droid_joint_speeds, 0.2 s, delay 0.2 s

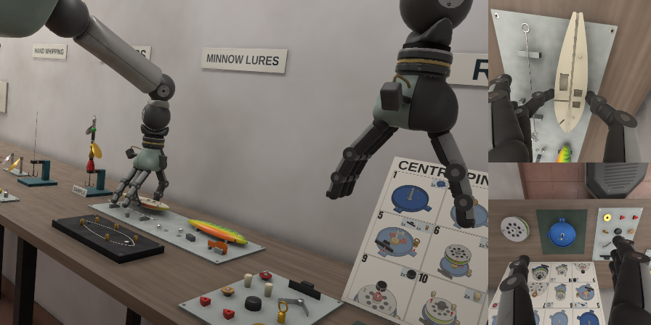R joints -16 107 3 122 -70 7 36, 375 -454 238, 0 0 -100, 0 100 0, 126, tips 0 -75 145, 23 74 147, 0 74 147, -23 74 147. L joints 79 19 -118 44 -60 14 -61, 650 264 36, -1 0 -100, 100 -4 -1, 44, tips 0 33 145, 23 -91 138, 0 -29 146, -23 -91 138. Torso joints 818. Base. Camera -149 -572 324, 83 55 -13, 56 -82 13

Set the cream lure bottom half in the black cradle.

[-0.01, 0.00, 0.00, -0.01, 0.00, 0.00, 0.00, 0.00, 0.000, 0.000, 0.000, 0.000, 0.000, 0.000, 0.000, 0.000, 0.000, 0.000, 0.000, 0.000, 0.09, 0.42, 0.24, 1.18, -0.14, -0.53, 0.59, 0.76, 0.000, 0.000, 0.000, 0.000, 0.019, 0.010, 0.000, 0.000, 0.000, 0.000, 0.019, 0.010, 0.000, 0.000, 0.000, 0.00]
